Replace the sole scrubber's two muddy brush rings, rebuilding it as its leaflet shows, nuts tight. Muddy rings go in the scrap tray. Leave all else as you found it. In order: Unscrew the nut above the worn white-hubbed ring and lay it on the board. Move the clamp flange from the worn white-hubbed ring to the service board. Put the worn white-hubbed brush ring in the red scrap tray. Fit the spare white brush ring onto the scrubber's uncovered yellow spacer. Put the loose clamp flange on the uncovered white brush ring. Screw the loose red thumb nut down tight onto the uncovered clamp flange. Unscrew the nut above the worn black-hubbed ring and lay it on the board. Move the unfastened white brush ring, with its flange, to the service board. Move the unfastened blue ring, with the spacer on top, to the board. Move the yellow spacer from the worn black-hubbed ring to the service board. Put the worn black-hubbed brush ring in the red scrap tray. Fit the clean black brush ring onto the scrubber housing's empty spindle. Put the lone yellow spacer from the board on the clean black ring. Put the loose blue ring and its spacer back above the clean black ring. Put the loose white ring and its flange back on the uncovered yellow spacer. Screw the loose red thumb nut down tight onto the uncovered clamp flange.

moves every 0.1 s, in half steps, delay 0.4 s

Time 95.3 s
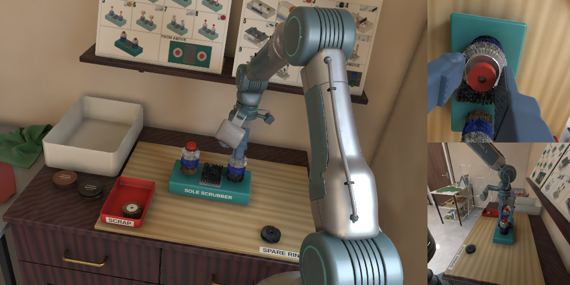C533 R540675502500600495495495400037e556555429

R506498508500420500500
R499498507500456500463
hold
R500498500501496499500
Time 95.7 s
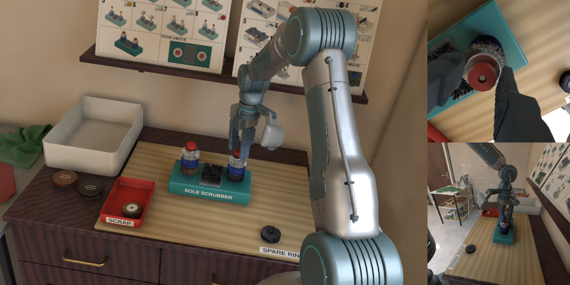C533 R543675503504600496574495433037e556555429

hold
hold
hold
R498498493501546501500
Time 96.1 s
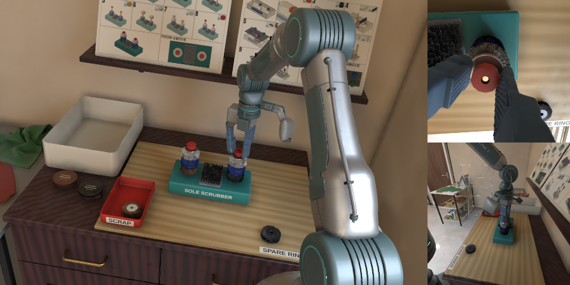C533 R543675505504600497590495458028e556555430

R495498488501592501500
R491498486501612501500
R488498489500612503500
R488498492500612503500
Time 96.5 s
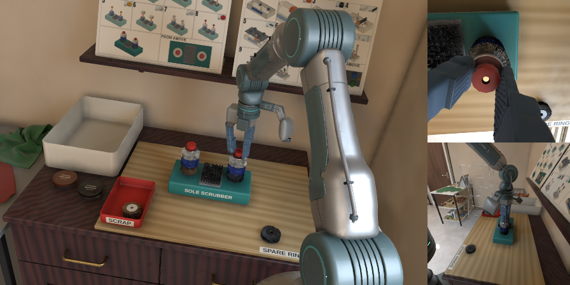C533 R543675504505600497585495447027e556555430

R488498495500612503500
R489498498500612503500
R489498501501612501500
R489498503501612501500
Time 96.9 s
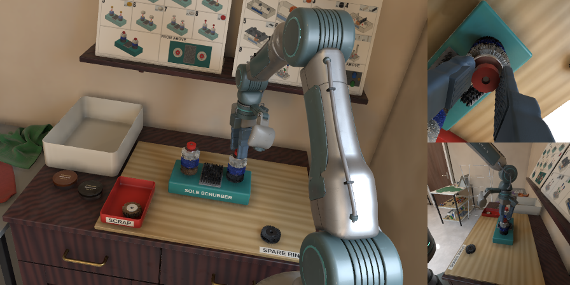C533 R541675503502600495518495402027e556555430

R490498505501612501500
R493498507501612501500
R495498509503612503500
R499498510501612501500
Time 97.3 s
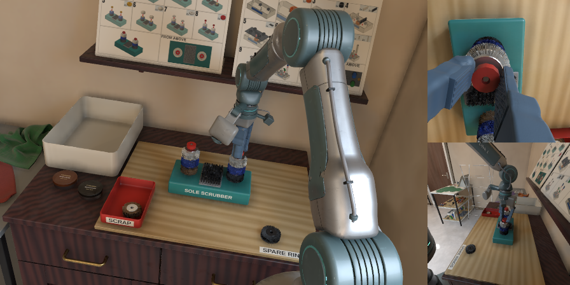C533 R538675503498600495449495414027e556555430

R501498511501612501500
R503498511503614500500
R505498510503614500500
R509496508503612500500
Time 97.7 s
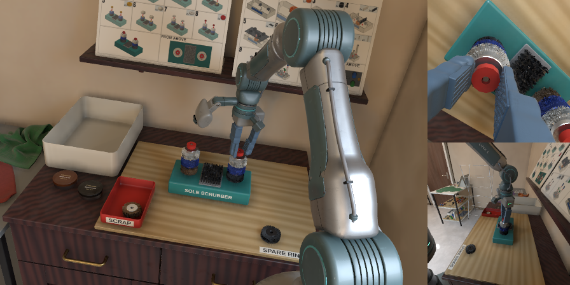C533 R537676505495600498402495480027e556556430

R510496507501604501510
R507496501503566500500
R504496498503524500500
hold
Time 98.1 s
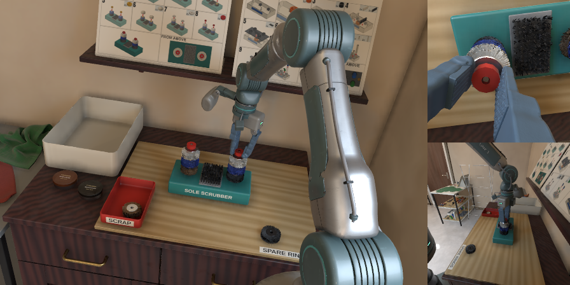C533 R537676509496600503426495567027e556556430

hold
R500496497500488500500
R496496499500474500500
R493498496500442500500
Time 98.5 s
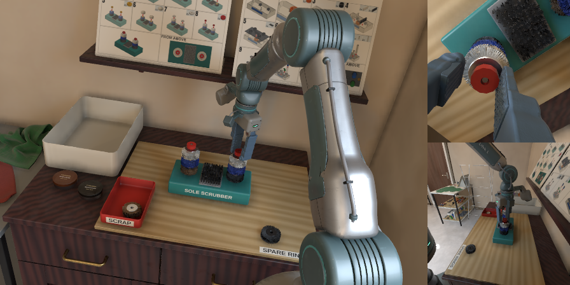C533 R538676509497600505449495586037e556555430

R491498489500410500500
R492498485500394500500
R495496482500390500500
R500498482500390500500
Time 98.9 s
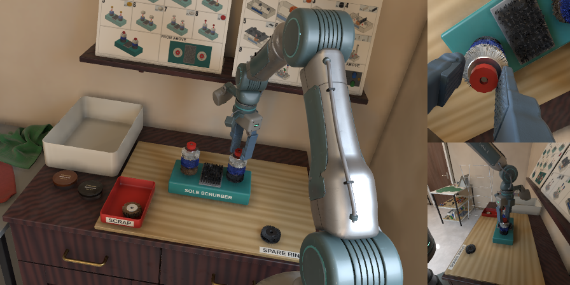C533 R537675509496600504438495578037e556555430

R503498481500392500500
R506498481500392500500
R508496483499392499500
R511496485499392499500
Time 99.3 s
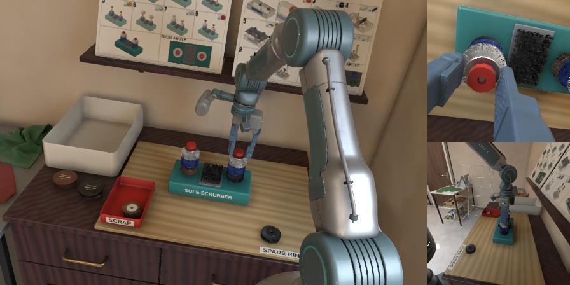C533 R536675506495600501401495512037e555555430

R514498488500392500500
R518498489500392500500
R518496492499392499500
R518496495499392499500
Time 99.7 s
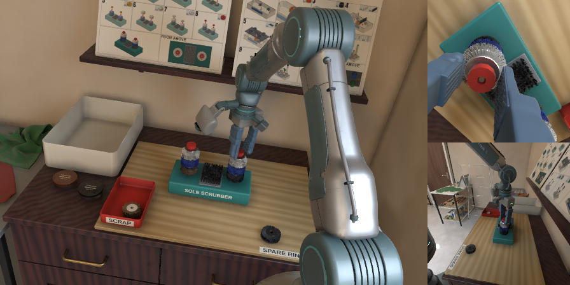C533 R537675503496600496429495430037e556555429

R517498499500392500500
R517498502501392499500
R517498505501392499500
R515496508501392499500
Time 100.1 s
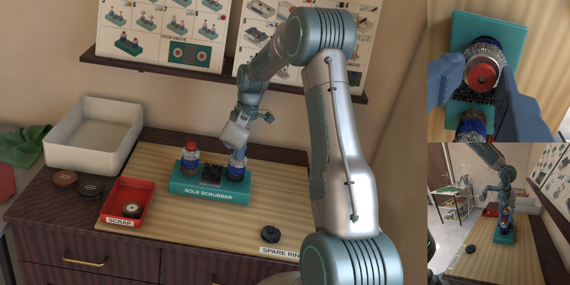C533 R540675502499600495490494401037e556555429

R512498511500398500500
R503498508500428500500
R499498504501460499463
R497496500501484499500
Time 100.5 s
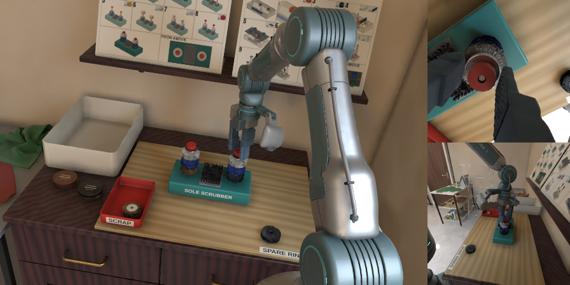C533 R543676503503600496565495424037e556555429

hold
R501498499500500500500
R501498499
hold
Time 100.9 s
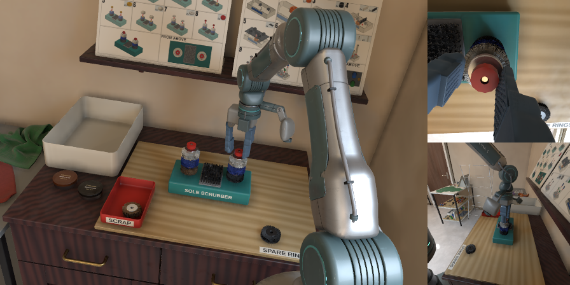C533 R543676505505600498592495461033e556555430

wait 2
R498498493500546500500
R494498489501594501500
R491498486501614501500
R488498489500614503500
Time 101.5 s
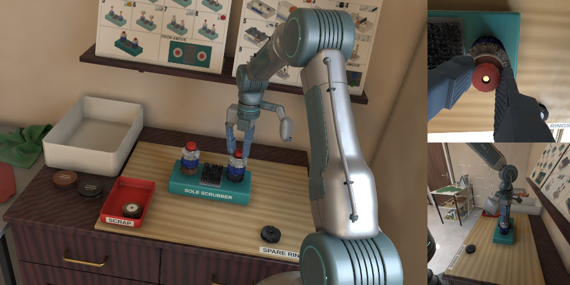C533 R543676505505600498592495462027e556555430

R488498492500614503500
R488498495500612503500
R487498499500612503500
R489498501501614501500
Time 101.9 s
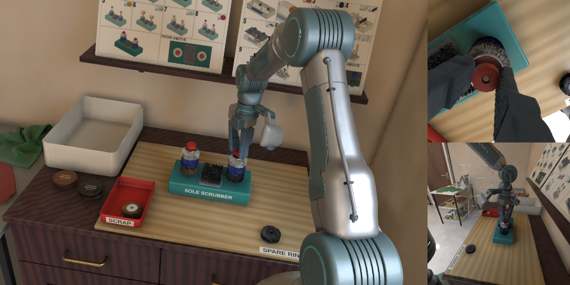C533 R542676503503600496550495414027e556555429

R489498503501614501500
R490498505501614501500
R493498507501614501500
R495498509503612503500
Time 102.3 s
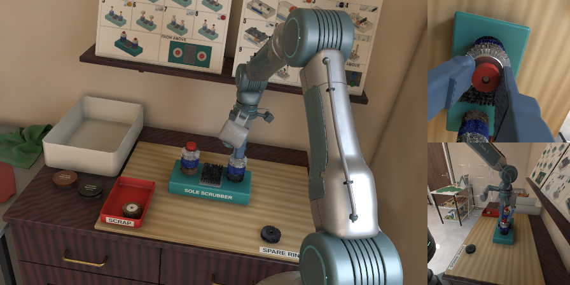C533 R539676503499600495470495405027e556555430

R499498510503612503500
R501498511501614501500
R505498510501614501500
R506498508501614501500
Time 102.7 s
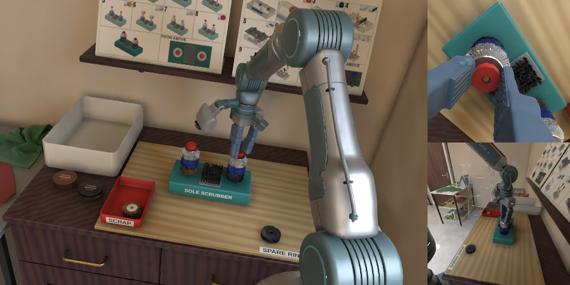C533 R537676505496600497409495459027e556556430

R509498508501614501500
R510498507501606501510
R507498501503566500500
R504498498501524499500
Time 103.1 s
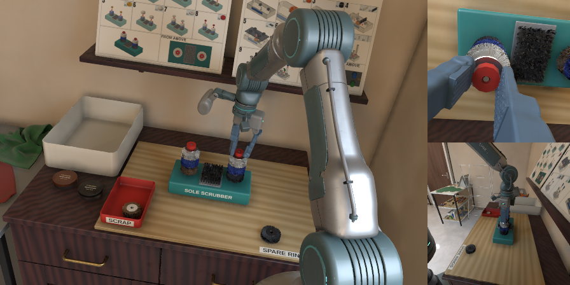C533 R537676508495600501408495540027e556556430

hold
hold
R499498499501490501500
R494498497501474501500
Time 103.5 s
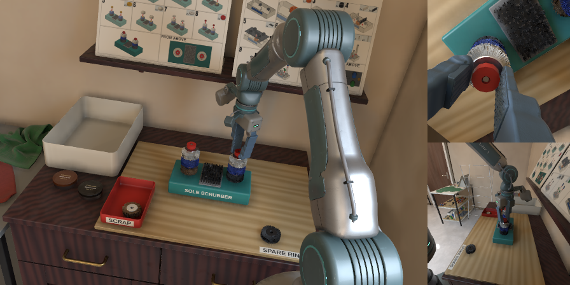C533 R538676509498600504448495585036e556556430

R491496495500440500500
R491496489500410500500
R492498485500396500500
R495498482500392500500
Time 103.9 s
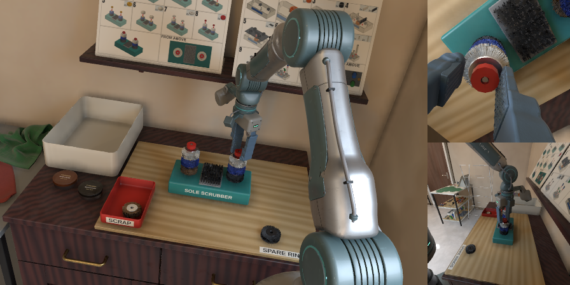C533 R538676509497600504444495583037e556556430

R499496480499392499500
R503496481499392499500
R506498484500392500500
R509498484499392501500
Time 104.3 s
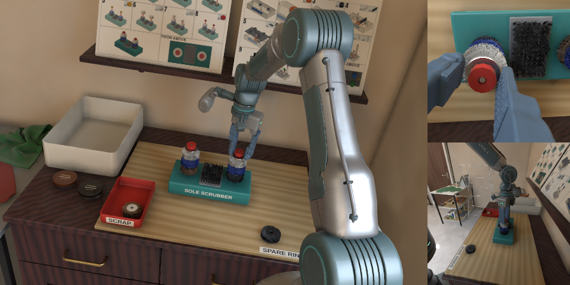C533 R536676507495600502406495532037e555555430

R512496484497392500500
R512496487499392499500
R515498489500392500500
R518498492500392500500
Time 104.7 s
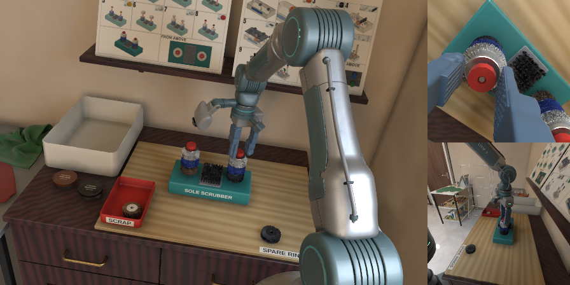C533 R536676504496600498411495455037e555555429

R520498496500392500500
R517498499500392497500
R517498502500392497500
R514496505500392500500
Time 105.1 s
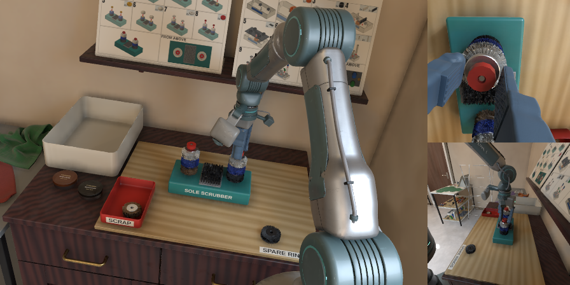C533 R539676502498600495470495405037e556555429

R515496508500392500500
R513498509501398499500
R506498508501428499500
R497498506501460499463
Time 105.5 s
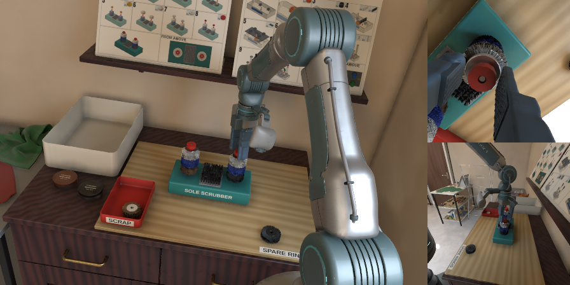C533 R542676502502600495548495412037e556555429

R496496502500484500500
R499498499500496500500
hold
hold
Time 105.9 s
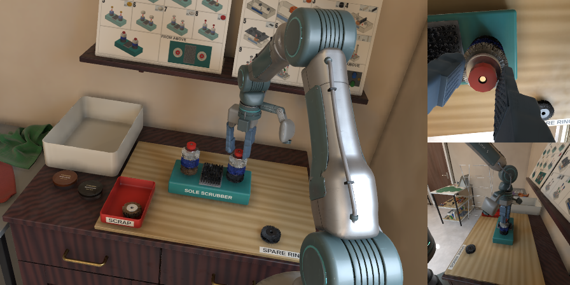C533 R544676505504600498590495457037e556555430

hold
hold
hold
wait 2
R497498492500546500500
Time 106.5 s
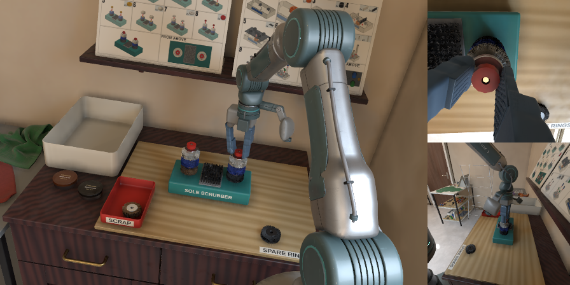C533 R543676505505600498592495461027e556556430

R494498489501592501500
R489498488501612501500
R488498489500614503500
R488498492500614503500
R486498495500614503500
R486498498500612503500
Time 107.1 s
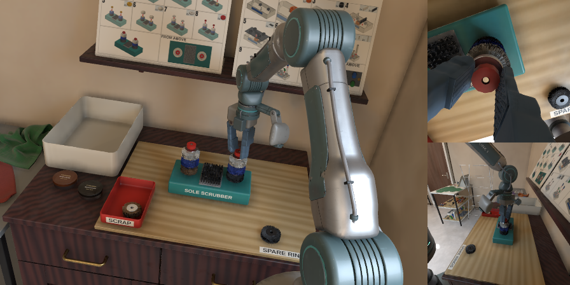C533 R543676504504600496567495426027e556555430

R486498501501612501500
R489498503501612501500
R489498506501614501500
R492498509503614503500
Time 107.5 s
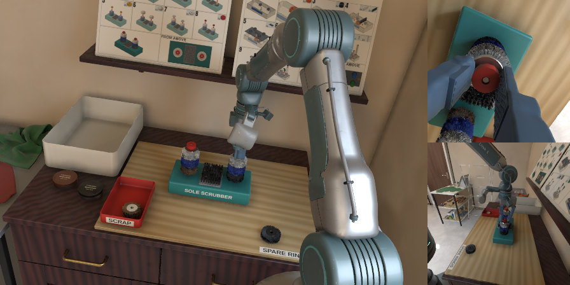C533 R539676503500600495479495402027e556556430

R493498510503614503500
R496498510501612501500
R499498510501612501500
R503498511501614501500
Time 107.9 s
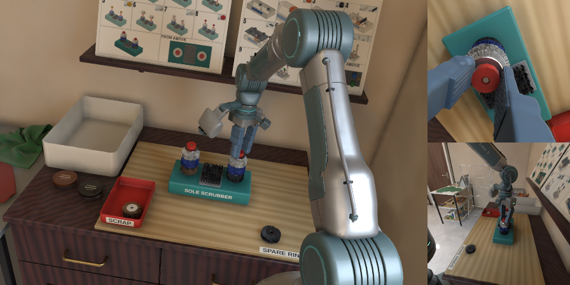C533 R537676504496600497414495450027e556556430

R505498510501614501500
R509498508501612501500
R510498507501606501510
R506498503503568500500
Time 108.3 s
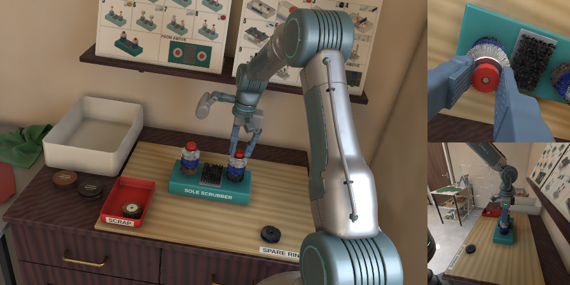C533 R537676507495600500402495520027e556556430

hold
R503498497500502500500
R503498497500498500500
R500498500500490500500
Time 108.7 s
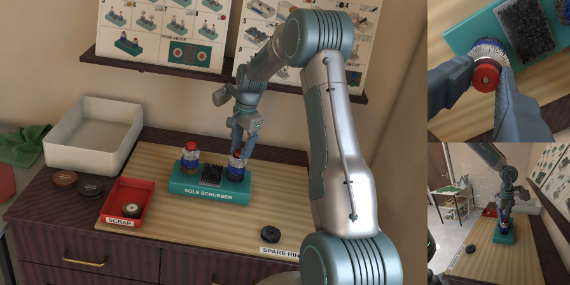C533 R538676509497600504445495583028e556556430

R496496499500474500500
R491498495500436500500
R489498488500400500500
R492498482500384500500
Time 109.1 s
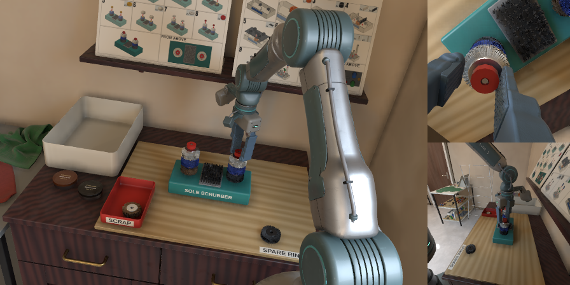C533 R538676509498600504448495585037e556556430

R496496480500380500500
R502496480500380500500
R505498480500380500500
R509498481499380499500
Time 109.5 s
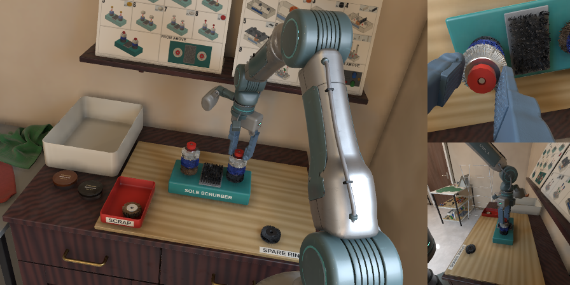C533 R536676508496600502411495546037e555556430

R512496484499380499500
R515496486497380500500
R516498488499380499500
R518498492499380499500
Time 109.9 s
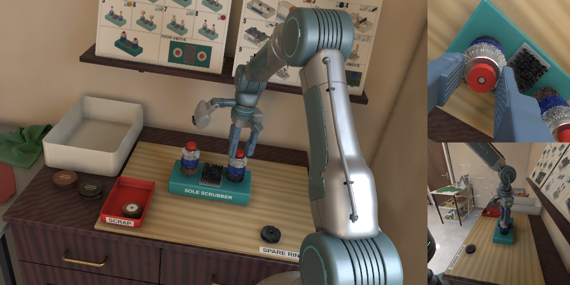C533 R536676504495600499408495461037e555555429

R518498495500380500500
R521498500500380500500
R520498505500380497500
R516496506500382497500
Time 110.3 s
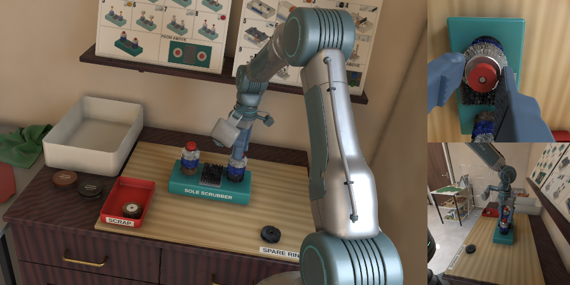C533 R539676502499600495472495404037e556555429

R513496509500388500500
R506496508500420500500
R500498506501456499463
R497498503501484499500
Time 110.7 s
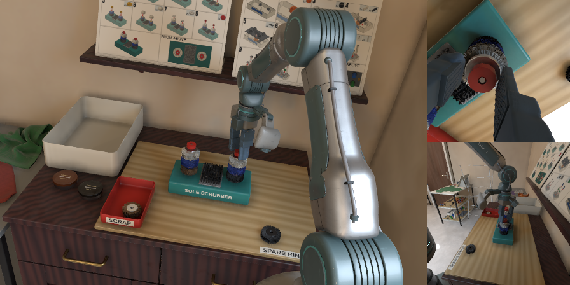C533 R543676503503600496557495418037e556555429

R499498499500496500500
hold
hold
hold
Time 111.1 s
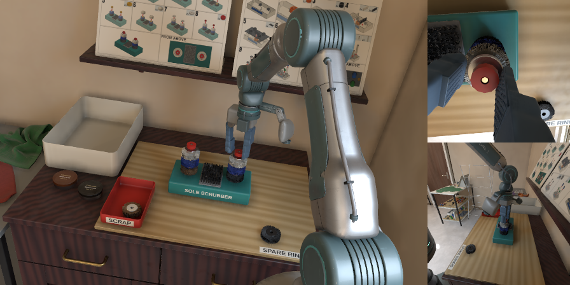C533 R543676505505600498590495456029e556555430

R498498493501546501500
R494498489501592501500
R489498488501612501500
R488498489500612503500
R487498494500612503500
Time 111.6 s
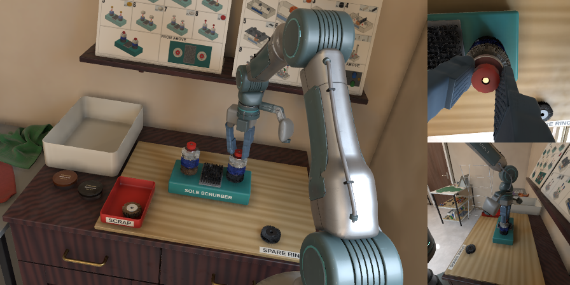C533 R543676505505600497588494454027e556556430

R487498496500612503500
R487498499500612503500
R487498502501612501500
R489498503501610501500
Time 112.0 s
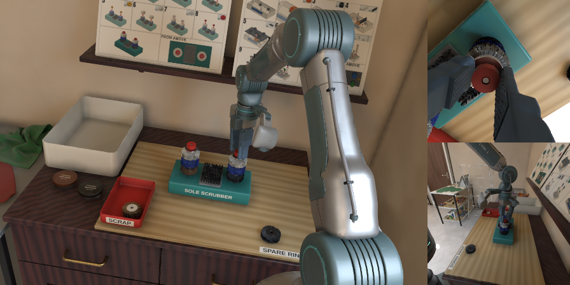C533 R541676503503600495537495407027e556555430

R489498506503610503500
R492498509503612503500
R495498509501612501500
R498498511501612501500
